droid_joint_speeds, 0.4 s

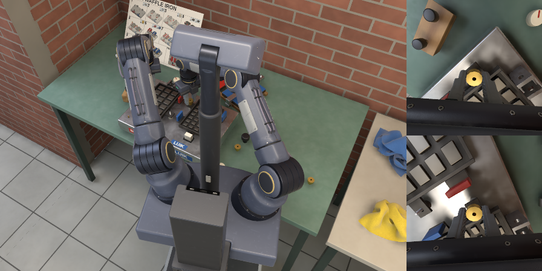R joints -40 75 4 51 -21 68 5, 494 195 942, 0 0 -100, 73 -69 0, 26. L joints 10 47 -16 70 -9 57 8, 561 397 942, 0 1 -100, 40 -92 0, 25. Torso joints 580. Base. Camera -560 -105 2096, 60 14 -79, 21 -98 -1

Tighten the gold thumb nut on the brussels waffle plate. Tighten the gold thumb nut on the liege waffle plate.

[-0.18, 0.00, -0.41, 0.01, 0.43, -0.05, 2.02, 1.00, 0.26, -0.04, 0.48, 0.01, -0.41, 0.03, -1.97, 1.00, 0.000, 0.000, 0.000, 0.000]
